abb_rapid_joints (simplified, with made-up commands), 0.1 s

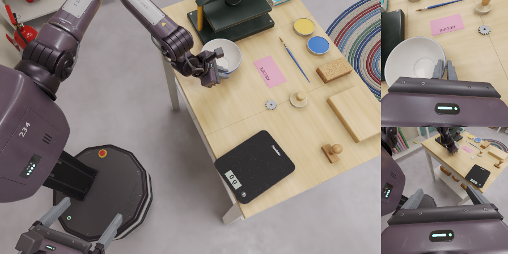R joints 102 64 -59 120 -66 46 -100, 378 -72 347, -1 78 -62, 99 8 9, 110. L joints -12 100 -2 116 -55 -38 -41, 487 508 57, 51 47 -72, 51 -84 -18, 10. Torso joints 674. Camera 604 -41 935, -17 33 -93, 93 37 -4
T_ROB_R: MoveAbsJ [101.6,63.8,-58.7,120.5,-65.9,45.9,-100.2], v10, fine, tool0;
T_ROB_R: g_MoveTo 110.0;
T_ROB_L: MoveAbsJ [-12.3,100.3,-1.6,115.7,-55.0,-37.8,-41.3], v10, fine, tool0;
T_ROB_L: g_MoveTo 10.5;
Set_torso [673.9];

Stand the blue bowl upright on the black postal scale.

T_ROB_L: MoveAbsJ [-11.9,100.4,-2.1,115.8,-54.9,-37.9,-41.4], v20, fine, tool0;
T_ROB_L: g_MoveTo 0.1;
